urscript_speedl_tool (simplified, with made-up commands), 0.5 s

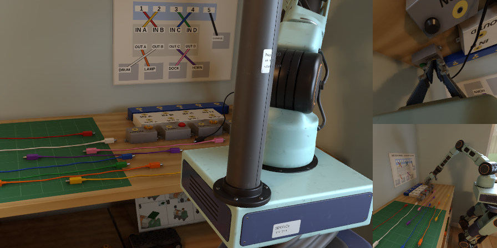R 224 442 1474, -8 74 67, -99 0 -11, 12. Base. Camera 501, 2 34 94, 100 -6 0

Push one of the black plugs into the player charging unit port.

speedl(in_tool([0.000, 0.001, 0.001, 0.00, 0.00, 0.00]), a=5)
rq_move(212)
set_base([0.000, 0.000, 0.000])
